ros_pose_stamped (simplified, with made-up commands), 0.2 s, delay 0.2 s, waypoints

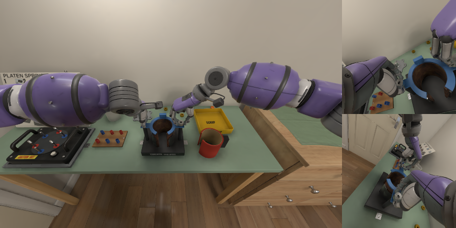R 514 -45 952, 0 -1 -100, 14 99 -1, 16, tips 16 32 124, 24 63 125, 6 62 124, -10 43 56. L 513 116 952, 0 0 -100, -98 -18 0, 17, tips 16 -31 124, 24 -62 125, 7 -63 125, -10 -42 56. Base. Head 0 42. Camera 175 0 1303, 74 0 -67, 0 -100 0
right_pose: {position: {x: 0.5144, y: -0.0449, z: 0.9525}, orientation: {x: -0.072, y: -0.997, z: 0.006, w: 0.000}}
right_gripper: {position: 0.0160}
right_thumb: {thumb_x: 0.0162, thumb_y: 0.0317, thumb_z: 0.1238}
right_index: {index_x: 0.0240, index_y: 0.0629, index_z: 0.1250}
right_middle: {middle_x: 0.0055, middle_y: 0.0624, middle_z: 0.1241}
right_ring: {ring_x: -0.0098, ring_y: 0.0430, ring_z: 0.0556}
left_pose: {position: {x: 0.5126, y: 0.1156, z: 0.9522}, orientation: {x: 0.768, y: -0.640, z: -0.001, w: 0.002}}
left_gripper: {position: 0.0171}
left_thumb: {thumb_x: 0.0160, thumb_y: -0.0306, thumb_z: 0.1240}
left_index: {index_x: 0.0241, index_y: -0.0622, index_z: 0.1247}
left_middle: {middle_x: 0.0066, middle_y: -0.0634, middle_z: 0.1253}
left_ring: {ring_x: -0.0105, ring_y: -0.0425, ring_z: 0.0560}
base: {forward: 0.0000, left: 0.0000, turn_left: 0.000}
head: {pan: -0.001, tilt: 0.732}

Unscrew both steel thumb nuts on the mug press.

right_pose: {position: {x: 0.5158, y: -0.0448, z: 0.9517}, orientation: {x: 0.148, y: -0.989, z: 0.003, w: -0.004}}
right_gripper: {position: 0.0188}
right_thumb: {thumb_x: 0.0162, thumb_y: 0.0295, thumb_z: 0.1238}
right_index: {index_x: 0.0241, index_y: 0.0643, index_z: 0.1251}
right_middle: {middle_x: 0.0055, middle_y: 0.0636, middle_z: 0.1242}
right_ring: {ring_x: -0.0098, ring_y: 0.0420, ring_z: 0.0556}
left_pose: {position: {x: 0.5123, y: 0.1171, z: 0.9514}, orientation: {x: 0.889, y: -0.459, z: 0.000, w: 0.001}}
left_gripper: {position: 0.0196}
left_thumb: {thumb_x: 0.0159, thumb_y: -0.0290, thumb_z: 0.1242}
left_index: {index_x: 0.0242, index_y: -0.0643, index_z: 0.1249}
left_middle: {middle_x: 0.0058, middle_y: -0.0656, middle_z: 0.1256}
left_ring: {ring_x: -0.0094, ring_y: -0.0425, ring_z: 0.0560}
base: {forward: 0.0006, left: -0.0003, turn_left: 0.000}
head: {pan: -0.017, tilt: 0.732}
